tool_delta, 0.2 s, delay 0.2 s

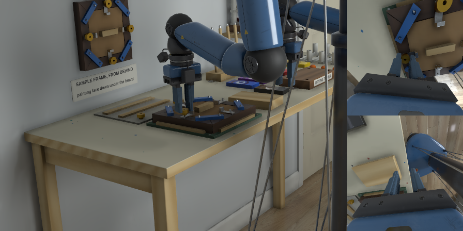R 316 415 1723, 0 100 0, 77 0 -64, 32. L 4 433 1562, 0 100 0, 90 0 44, 23. Base. Camera 500, -2 28 96, 100 6 0

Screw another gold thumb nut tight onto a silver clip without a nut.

R500500500 L500500504500500500477 B500500500
